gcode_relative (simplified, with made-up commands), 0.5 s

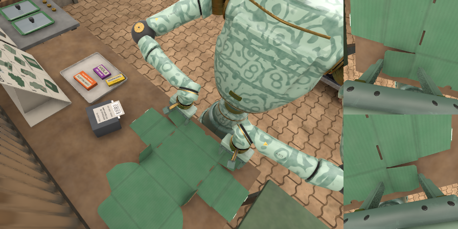R 335 -138 35, -1 -9 -100, -1 -100 9, 81. L 337 143 35, 0 10 -99, -1 -99 -10, 80. Base. Camera 712 98 773, -42 -31 -85, -68 73 7

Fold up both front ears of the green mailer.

T1 G91 G1 X-0.6 Y-24.9 Z-11.9 A10.4 B-0.1 C-0.1 S75.1
T2 G91 G1 X-0.1 Y26.2 Z-11.6 A-10.4 B0.3 C0.0 S75.6
